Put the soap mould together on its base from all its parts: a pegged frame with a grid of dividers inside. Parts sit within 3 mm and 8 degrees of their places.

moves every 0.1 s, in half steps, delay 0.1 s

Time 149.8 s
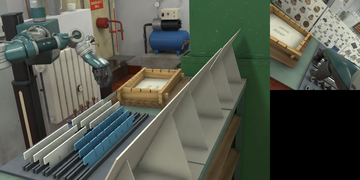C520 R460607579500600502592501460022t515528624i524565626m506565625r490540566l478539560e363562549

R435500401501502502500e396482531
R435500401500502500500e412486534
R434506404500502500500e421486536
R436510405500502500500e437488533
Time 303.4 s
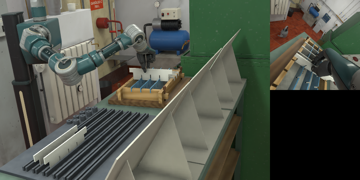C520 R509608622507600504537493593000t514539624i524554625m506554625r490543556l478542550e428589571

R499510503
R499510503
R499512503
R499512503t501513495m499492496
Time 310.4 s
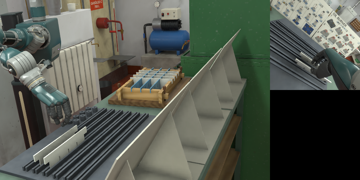C520 R434612490501600501590500457012t514534624i524560626m506560625r490540566l478539560e352542554

R497520497
hold
hold
hold
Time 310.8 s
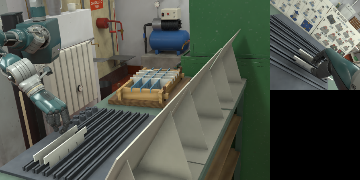C520 R433616489501600500589500455012t514534624i524560626m506560625r490540566l478539560e353544553

hold
R499498503e499518496
Re494528495
Re492532496
Re494530495
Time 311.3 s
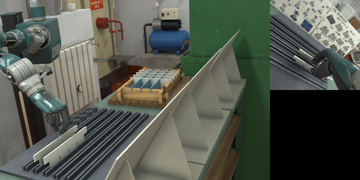C520 R433616489501600500590499455012t514534624i524560626m506560625r490540566l478539560e352546553

R497500503e496530495
Re497526497
hold
hold
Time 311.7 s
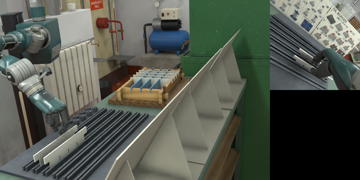C520 R433616489501600500590499456012t514534624i524560626m506560625r490540566l478539560e350551553

R501500504
R505510503
R507524502
R504532501
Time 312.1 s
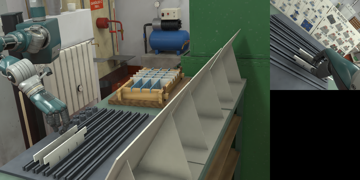C520 R433616489501600500590499456012t514534624i524560626m506560625r490540566l478539560e350552552

R503530501
R501518502
R499506504
hold
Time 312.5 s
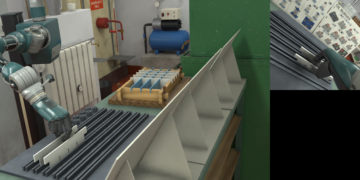C520 R434623489501600500590499456012t514534624i524560626m506560625r490540566l478539560e352553552

Rt501502500i500496500m501497500
Rt501505500i500494500m501495500
Ri500494500m500495500
Rt500504500i500493500m500495500
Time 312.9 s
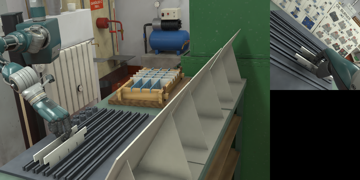C520 R434623489501600500590499456007t515536624i524558626m507558625r490540566l478539560e352553552

R499498503t500504500m500495500
Rt500502499i499497498m500499499
Rt501508497i499496498m499498498r500500498l500500498
Rt501514495i498494497m499496497r500500497l501500497
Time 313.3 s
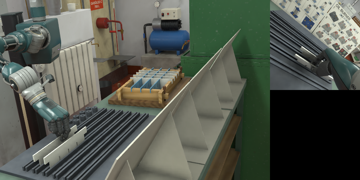C520 R434622489501600500590499456001t515537625i524553626m507554626r490540566l478539560e352553552

Rt502515494i498493497m499495497
Ri498492497m500494497r500500497l501501497
Rt502513495r500500497
Rl501500498
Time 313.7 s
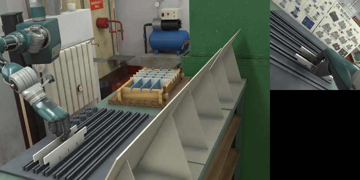C520 R434623489501600500590499456000t515540624i523554626m506554625r490540563l479539557e352553552

Rr500500497l500500498
R499494503
R499470503i498491497r500501497l500500498
R499442503
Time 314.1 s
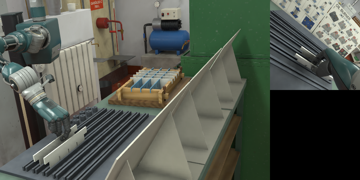C520 R434622489501600500590499456000t515540624i524554626m506554625r490540559l479540554e352553552

R497412505r500501498l500501498
R501398510500498500500
R515404533500490500500
R535424562500478500500r499501499l500501499
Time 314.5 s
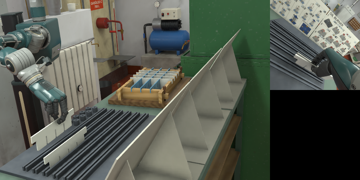C520 R434607489501600500590499456000t515540624i524553626m507554625r490541557l478541552e349550553

R550452585502468499500
R555474594502464499500
R557490599501462497500r500502499
R557496599499462498500
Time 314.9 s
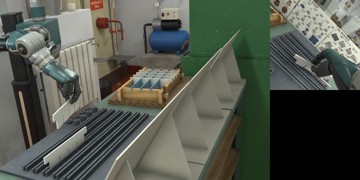C520 R444596506501600501597499477000t515540624i524553626m507554625r490542556l478542551e349550553

R557498599500462500500
R557498599502462499500
R559500601501462497500
R557498599501462497500
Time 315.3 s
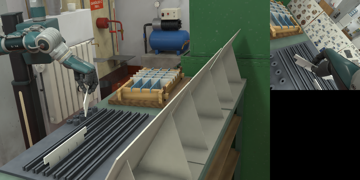C520 R456596527502600501600498504000t515540624i524553626m507554625r490543556l478542551e353553552

R557498599502462499500
R557498599500462500500
R557500601499462498500
R557498601501462497500
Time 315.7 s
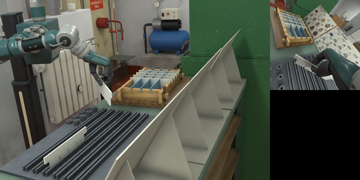C520 R468596547502600502595498531000t515540624i524553626m507554625r490543556l478542551e363558549

R557498599501462497500
R557498599502462499500
R555498600502462499500
R557498599501462497500e590530511
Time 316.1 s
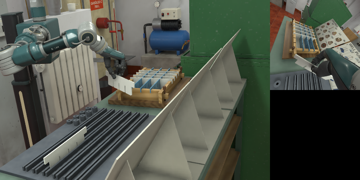C520 R479596567502600503583496555000t515540624i524553626m507554625r490543556l478542551e378567548

R555498600499462498500e594526518
R555498600499464498500
R555500602500464500500
R557500599501462497500
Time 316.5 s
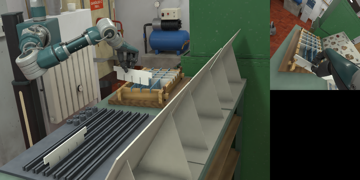C520 R491595587502600504566496575000t515540624i524553626m507554625r490543556l478542551e398573552

R557502599501462497500
R553508594499464498500
R542518579499472498500
R528522556499480498500
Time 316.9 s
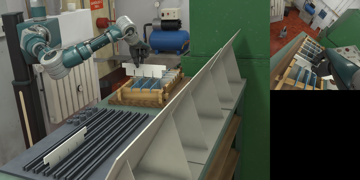C520 R503597607502600504544495590000t515540624i524553626m507554625r490543556l478542551e418577561

R513518527500490500500
hold
hold
hold
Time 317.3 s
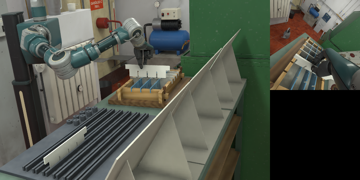C520 R505600612502600505538495592000t515540624i524553626m507554625r490543556l478542551e424579566

R497506505503502497500
R497514505505504496500e487506492
R497518503507506496500
R497514503505506496500
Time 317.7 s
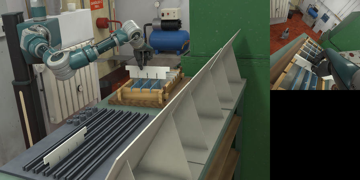C520 R505602612503600507540492591000t515540624i524553626m507554625r490543556l478542551e423580565

R497510503
hold
hold
Ri498491496m499494498
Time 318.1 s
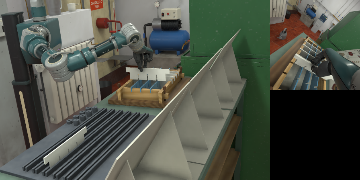C520 R505604612505599509541490590000t515540624i524553626m507554625r490543556l478542551e421581564

hold
R499498503502500499500
hold
R499504503
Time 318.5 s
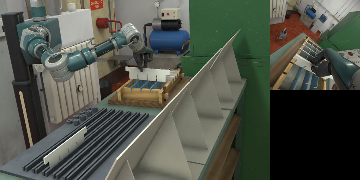C520 R505604612505599510541489590000t515539624i524553625m506555626r490543556l478542551e421581564

R499508503
R499510503
R498510501
R497512503
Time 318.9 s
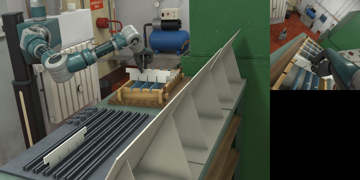C520 R505605612505599510541489590000t515539624i524553625m506554626r490543556l478542551e420582564

R497512503
R499510503
R499510503
R499510503
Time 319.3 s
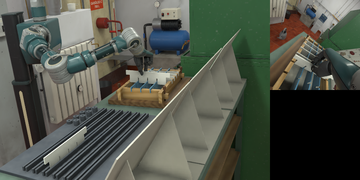C520 R505608612505599510542489590000t515539624i524553625m506554626r490543556l478542551e420583564

R497510503
R499510503
R499510503
R499512503
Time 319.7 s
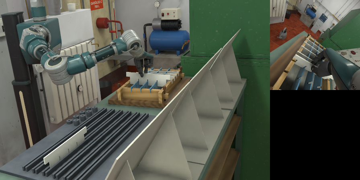C520 R506610612505599510541489590000t515539624i524553625m506554626r490543556l478542551e420584564

R497512503t503512496i497491496m500493496
R497512503
R498510501
R500512500
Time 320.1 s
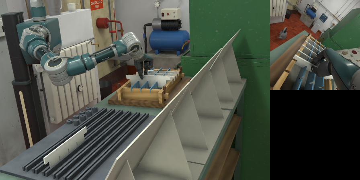C520 R505613613505599510541489590000t516539624i524552625m507554625r490543556l478542551e419585564

R501498502m499495498
hold
hold
hold
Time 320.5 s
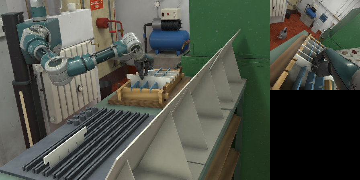C520 R506613612505599510541489590000t515539624i524553625m506554625r490543556l478542551e419585564

hold
hold
R496498501
R496498501497500497500
R496500501496500495500
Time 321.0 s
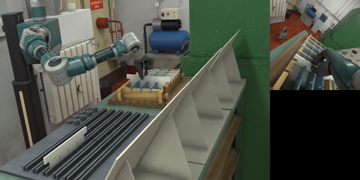C520 R505613612505599510542489590000t515539624i524553625m506554625r490543556l478542551e419585564

R496504501
R496508501
R499510503
R499510503
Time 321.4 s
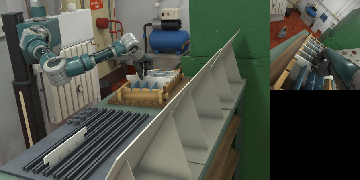C520 R505614612507599508541489590000t515539624i524553625m506554625r490543556l478542551e418586563

R499510503
R497510503
R497510503
R499508503
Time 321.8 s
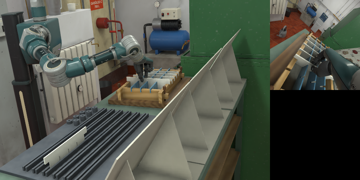C520 R505616612507599508541489590000t515539624i524553625m506554625r490543556l478542551e418587564

R499508503
R499510503
R497510503
R497508503
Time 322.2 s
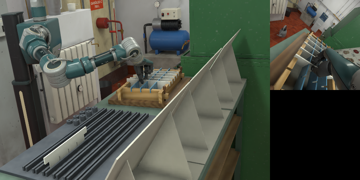C520 R505618612507599508541489590000t515539624i524553625m506554625r490543556l478542551e418587564

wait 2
Rt501508498i499495498m500496498
Rt500501500i500499500m500499500
Rt500499500i500501500m500501500
Rt500499500i500501500m500502500
Rt500498500i500502500m500502500
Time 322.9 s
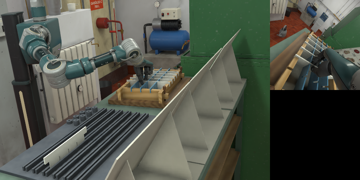C520 R505619612507599508541489590002t515537624i524554626m506555626r490543556l478542551e417588564

Rt500497500i500503500m500503500
Rt500496500i500504500m500503500
Rt500498500i500505500m500503500r500498502l500499502
Rr500499504l500499503
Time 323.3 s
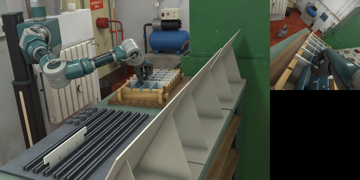C520 R505620612507599508541489590009t515534624i524557626m506558625r490543556l478542551e417588564

Rm500502500r500498507l501497504
Rm500501500l501499505
Rt500499500r500500504
R498488501r500500502l500500503
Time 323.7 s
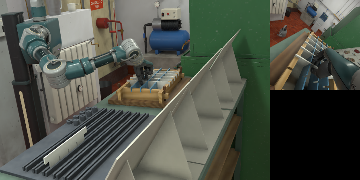C520 R505620612507599508541489590011t515534624i524560626m506560625r490541563l479539556e417588564

R498462501r500500502
R492442488500504500500l500500502
R474438458500516500500
R459448425500528500500r500499501
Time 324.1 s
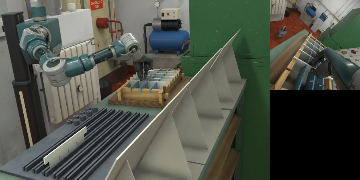C520 R504612611507599508543489590012t515533624i524560626m506560625r490541565l478539559e417586563

R449468405501534502500
R448486401499536504500r500499501e413470458
R448496401499536504500e408464462
R448496401499538503500
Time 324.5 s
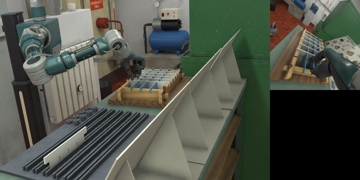C520 R495606591507600506563490577012t515533624i524560626m506560625r490540566l478539559e402580554

R447498399501538502500
R447498399501538502500
R446500397499536503500
R447498399499536503500
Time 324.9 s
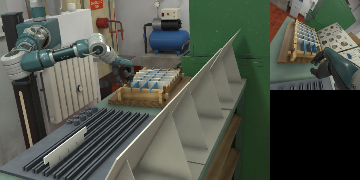C520 R484606570507600505582491557012t515533624i524560626m506560625r490540566l478539559e384572549

R447498399499538503500
R447498399501538502500
R447498399501538502500
R447498399499536504500
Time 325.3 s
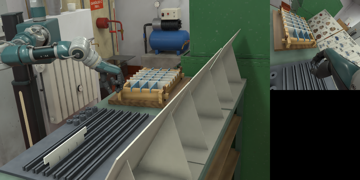C520 R474606548507600503594493534012t515533624i524560626m506560625r490540566l478539559e369563548

R448498401499536504500
R448498401499538503500
R447498399499538503500
R447498399499538503500
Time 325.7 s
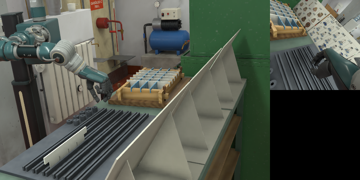C520 R464606527505600502600495507012t515533624i524560626m506560625r490540566l478539559e361555550

R447500399501538502500
R448498401499538503500
R447500399499536503500
R448506401499536503500
